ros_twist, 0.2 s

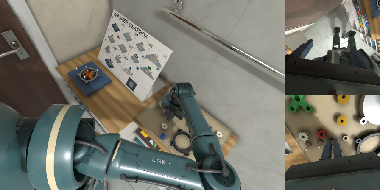R 272 -532 34, 0 0 -100, -70 -72 0, 6. L 241 243 453, 0 0 -100, 0 -100 0, 110. Base. Camera -56 -344 679, 57 -7 -82, -2 -100 8

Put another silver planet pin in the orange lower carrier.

right_twist: {linear: {x: 0.000, y: 0.000, z: 0.044}, angular: {x: 0.00, y: 0.00, z: 0.00}}
right_gripper: {position: 0.000}
left_twist: {linear: {x: 0.000, y: 0.000, z: 0.000}, angular: {x: 0.00, y: 0.00, z: 0.00}}
left_gripper: {position: 0.110}
cmd_vel: {linear: {x: 0.000, y: 0.000}, angular: {z: 0.00}}
